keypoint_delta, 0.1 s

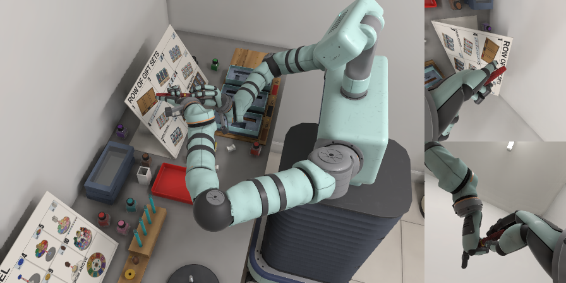R -63 831 814, -94 -27 -21, 30 -95 -9, 6, tips 13 29 104, 21 47 105, 5 47 104. L -131 790 840, -34 -44 83, 27 -89 -36, 0, tips 54 -80 67, 19 -38 47, 4 -37 44. Base. Camera 1142, 0 79 61, 100 0 0

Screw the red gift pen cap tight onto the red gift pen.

R500499500501495500497506501t502509497i498494498m500498499 L500502501500498498499498499t499500500i500498499m500497500 B500500500
